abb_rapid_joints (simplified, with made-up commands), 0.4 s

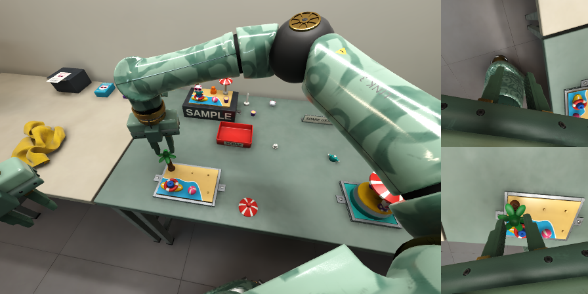R joints 111 5 -108 77 130 -90 108, 528 16 112, 0 1 -100, -20 -98 -1, 29. L joints 124 63 -117 123 124 -94 117, 427 286 132, -1 0 -100, 53 -85 0, 33. Torso joints 246. Base. Head -20 50. Camera 178 -26 496, 60 -22 -77, -34 -94 0
T_ROB_R: MoveAbsJ [111.0,4.5,-107.9,77.4,129.6,-89.6,107.6], v10, fine, tool0;
T_ROB_R: g_MoveTo 28.7;
T_ROB_L: MoveAbsJ [124.1,63.2,-117.0,123.1,123.5,-94.5,117.2], v10, fine, tool0;
T_ROB_L: g_MoveTo 33.2;
Set_torso [246.5];
Set_base [0.0,0.0,0.0];
Set_head [-20.0,50.1];

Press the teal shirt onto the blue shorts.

T_ROB_R: MoveAbsJ [114.4,4.9,-106.5,77.6,133.9,-92.8,108.4], v100, fine, tool0;
Set_base [-0.1,0.1,0.0];
